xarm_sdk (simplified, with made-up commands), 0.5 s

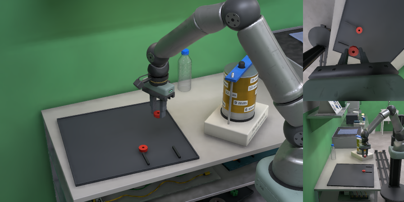R 327 -411 901, 1 -1 -100, 43 -90 1, 32. Camera 820 860 1761, -30 -81 -51, -93 36 -2
arm.set_servo_cartesian([326.8, -410.7, 901.5, 179.4, -0.3, 25.5])
arm.set_gripper_position(246)

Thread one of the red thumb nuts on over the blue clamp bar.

arm.set_servo_cartesian([226.5, -404.9, 975.9, 179.9, -0.1, 33.8])
arm.set_gripper_position(217)
